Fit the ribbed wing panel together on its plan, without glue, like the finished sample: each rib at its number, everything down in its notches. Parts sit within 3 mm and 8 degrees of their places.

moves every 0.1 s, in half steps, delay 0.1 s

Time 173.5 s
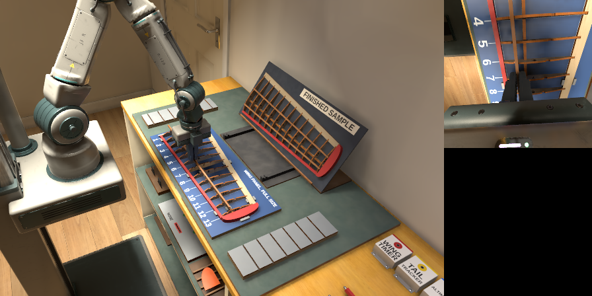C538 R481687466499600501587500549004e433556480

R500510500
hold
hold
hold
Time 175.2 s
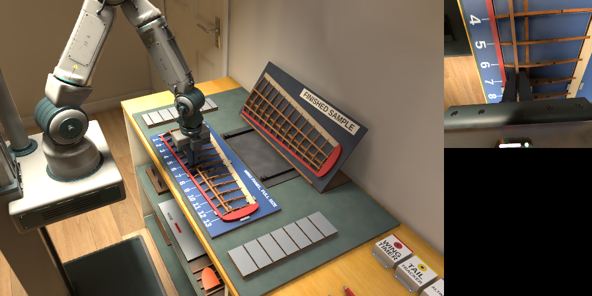C538 R482692466499600501587500549004e438559480

R500504500
hold
hold
hold
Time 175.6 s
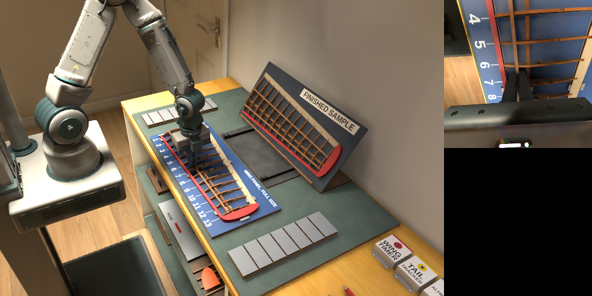C538 R482693466499600501587500549004e438559481

R500500500
hold
hold
hold
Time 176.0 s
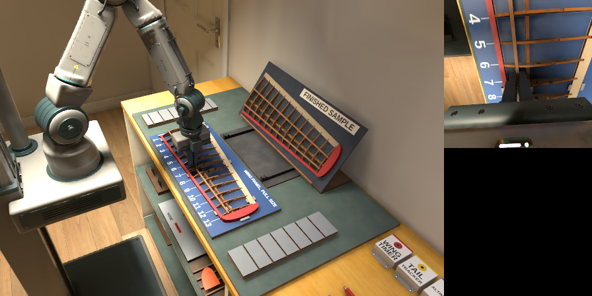C538 R482693466499600501587500549004e438559481

R500500500500500500510
hold
hold
hold
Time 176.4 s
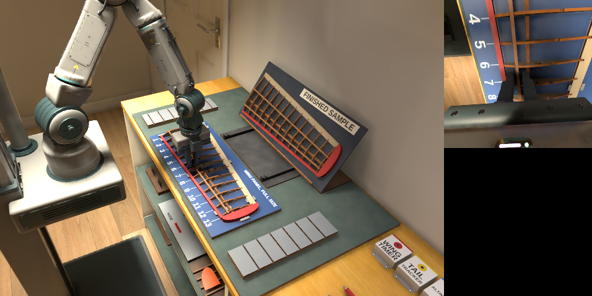C538 R482693466499600501587500549014e438559481

R500498500
R500486500
R502474501
R510470514501500498500
R524472530502502497500
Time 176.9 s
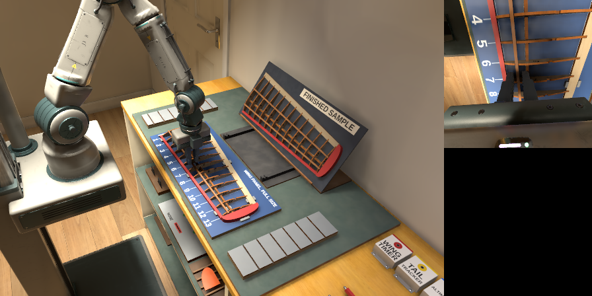C538 R483688467500600501587499549014e435557480

R542482556502502494500
R562494578504500491500
R574500595505500489500
R582500602506500487500
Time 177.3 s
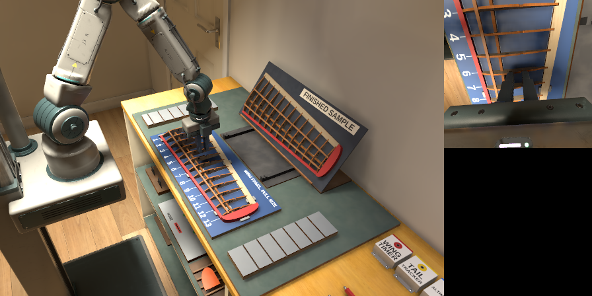C538 R494686482506600504587493548014e435560487

R584500606507500485500
R584500606507502485500
R585500605507502485500
R584498606507500485500
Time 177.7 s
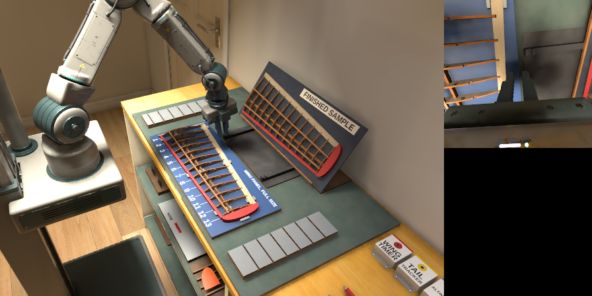C538 R511686505515599508587483547014e439568497

R583498604506500487500
R578500598506500487500
R563500579506500490500e516544539
R549500560505500492500e512536529
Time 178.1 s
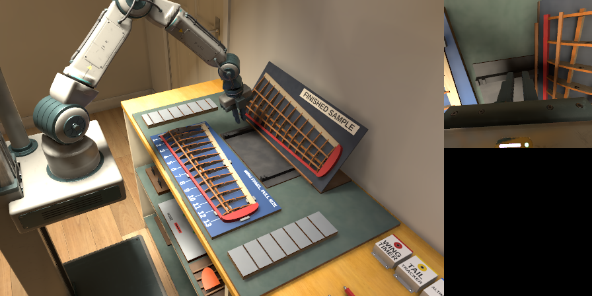C538 R526686525523597512585474546014e443578506

R531508537504500493500
R516516520
R507518504
R503514499
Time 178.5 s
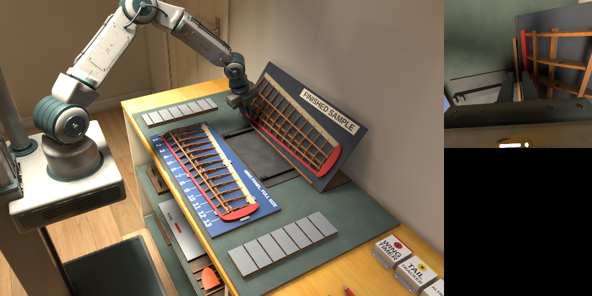C538 R531689530525596514584471545014e445582509

R501508498
hold
hold
R506500487
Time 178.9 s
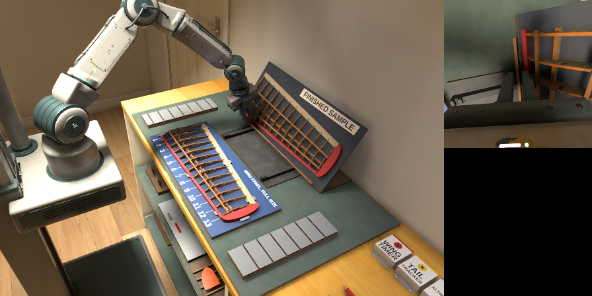C538 R531690530525596514584471545014e445582509

R515500469
R529500440
R541502417
R551502399
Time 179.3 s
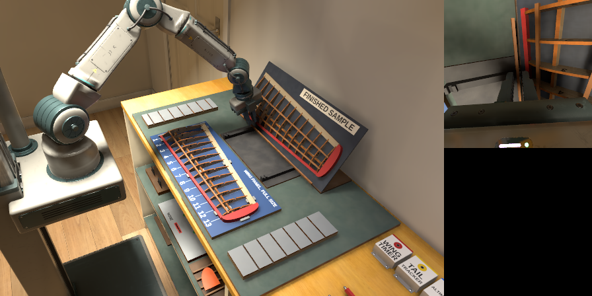C538 R537690519525596514584471545014e451582503

R552504398
R545506412
R536508433
R525512461
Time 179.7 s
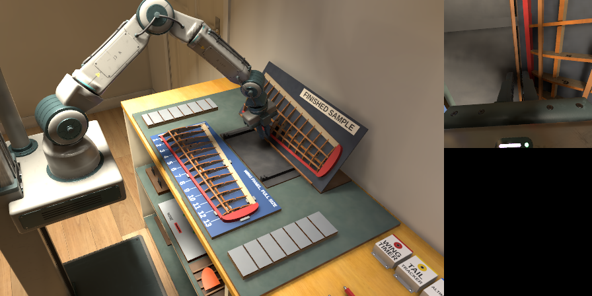C538 R546691501525596514584471545014e460583493

R515516481498502499500
R508516495
R503510499
R502506501
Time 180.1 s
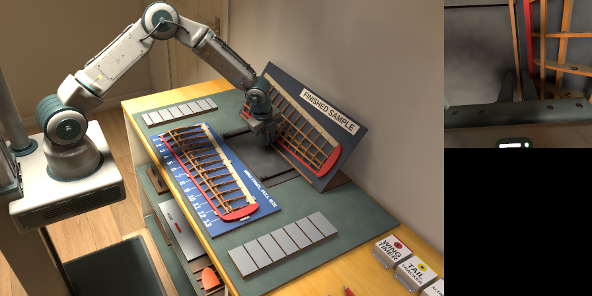C538 R549694499526596513585471545014e463586492

R500504500500500500486
hold
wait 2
R500496500
R497484498
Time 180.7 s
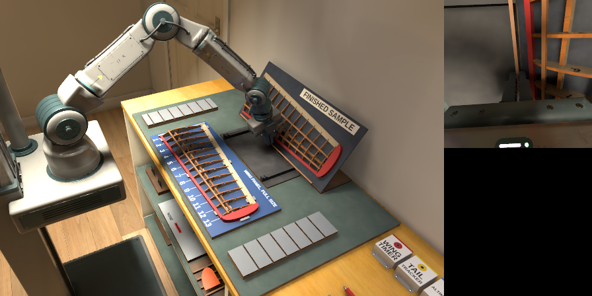C538 R549695499526596513585471545004e463586492

R490472494
R479466489499500502500
R465470484498500506500
R434482474495502511500
